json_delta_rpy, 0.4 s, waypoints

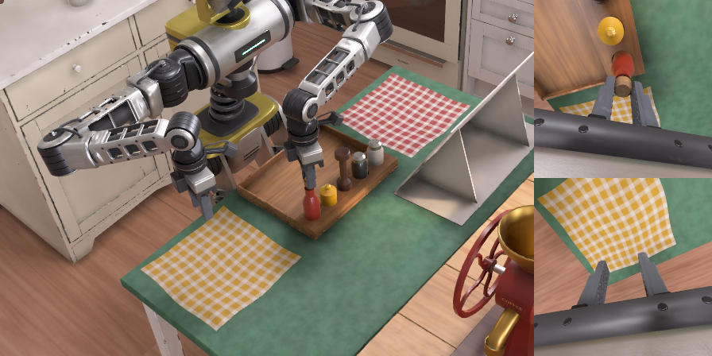R 304 -370 212, 0 0 -100, 97 -25 0, 40. L 376 -117 150, 0 0 -100, 87 -49 0, 22. Base. Camera 1312 -1004 1320, -58 47 -67, 71 70 -12

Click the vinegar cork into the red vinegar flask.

{"right": {"position": {"x": -0.4, "y": -0.2, "z": 0.5}}, "left": {"position": {"x": 0.0, "y": 0.0, "z": -6.0}, "rotation": {"roll": 0.0, "pitch": 0.5, "yaw": 0.0}, "grip": 0.11}, "base": {"forward": -0.2, "left": 0.0, "turn_left": 0.0}}
